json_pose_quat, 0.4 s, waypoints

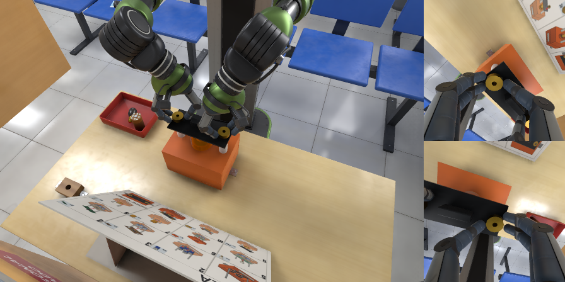R 500 -30 188, 1 -1 -100, 25 -97 2, 31, tips 0 -24 145, 12 23 146, -12 23 146. L 518 96 190, -2 2 -100, 61 -80 -3, 28, tips 0 23 145, 12 -23 146, -12 -22 147. Base. Camera 888 181 693, -54 -17 -82, -28 96 -2
{"right": {"position": [0.500, -0.030, 0.188], "rotation": [0.007, 0.992, 0.128, 0.005], "gripper": 0.031, "thumb": [0.000, -0.024, 0.145], "index": [0.012, 0.023, 0.146], "middle": [-0.012, 0.023, 0.146]}, "left": {"position": [0.518, 0.096, 0.190], "rotation": [0.011, -0.947, -0.320, 0.008], "gripper": 0.028, "thumb": [0.000, 0.023, 0.145], "index": [0.012, -0.023, 0.146], "middle": [-0.012, -0.022, 0.147]}, "base": [0.000, 0.000, 0.000]}

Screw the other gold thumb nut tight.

{"right": {"position": [0.500, -0.029, 0.189], "rotation": [0.003, 0.932, 0.362, 0.001], "gripper": 0.033, "thumb": [0.000, -0.025, 0.145], "index": [0.012, 0.024, 0.146], "middle": [-0.012, 0.024, 0.146]}, "left": {"position": [0.520, 0.095, 0.190], "rotation": [0.003, -0.844, -0.536, 0.000], "gripper": 0.032, "thumb": [0.000, 0.025, 0.146], "index": [0.012, -0.024, 0.146], "middle": [-0.012, -0.024, 0.147]}}
